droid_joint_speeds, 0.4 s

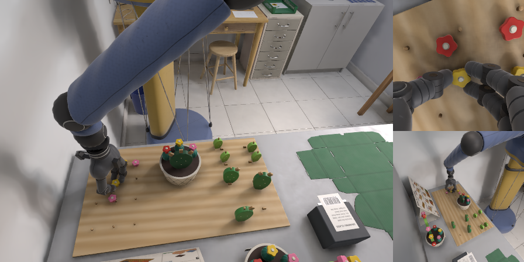R joints 86 55 134 101 51 -11 23, 62 -842 37, 0 -1 -100, -4 100 -1, 13, tips 0 -18 176, 15 18 177, -15 18 178. Torso joints 894. Base. Camera 411 -1126 740, -15 65 -75, 96 28 4

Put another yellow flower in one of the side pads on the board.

[0.08, -0.05, -0.13, 0.06, 0.07, 0.02, -0.03, 1.00, 0.000, 0.003, -0.001, 0.000, 0.000, 0.000, 0.000, 0.000, 0.000, 0.000, 0.000, 0.000, 0.000]
